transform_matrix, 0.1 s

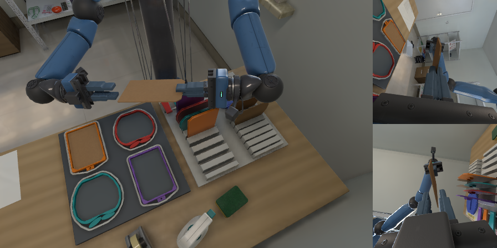R 496 -246 293, 36 93 10, 32 -2 -95, 20. L 567 -60 317, -35 -93 -12, -34 1 94, 1. Base. Camera 901 -142 741, -47 14 -87, 29 96 0
right matrix: 0.874 0.323 0.364 0.496 -0.377 -0.022 0.926 -0.246 0.307 -0.946 0.103 0.293; gripper: 0.020
left matrix: 0.873 -0.336 -0.353 0.567 -0.371 0.010 -0.928 -0.060 0.315 0.942 -0.116 0.317; gripper: 0.001
base: 0.000 0.000 0.000

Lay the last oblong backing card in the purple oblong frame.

right matrix: 0.875 0.337 0.348 0.497 -0.365 -0.012 0.931 -0.244 0.318 -0.941 0.113 0.296
left matrix: 0.874 -0.337 -0.351 0.567 -0.369 0.012 -0.929 -0.059 0.317 0.941 -0.114 0.317; gripper: 0.000
